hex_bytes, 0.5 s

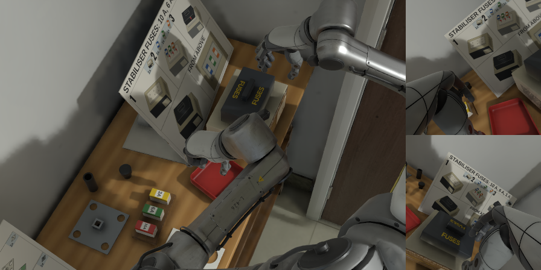R 131 991 812, 1 100 0, -86 1 51, 47, tips 13 18 134, 25 82 135, 6 81 135, -11 81 131. L -42 1072 609, 0 100 0, 91 0 -42, 41, tips 12 -9 134, 17 -86 135, 6 -47 80, -11 -43 71. Camera 2019, -4 84 54, 100 5 0

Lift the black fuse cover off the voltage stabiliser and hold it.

9C2A788FF8077F56D4B8980085F7F48007AE7F47FF7E17F48007E38007FF8158318048017E69FE80A87A8077F573381980080D81A80080080D
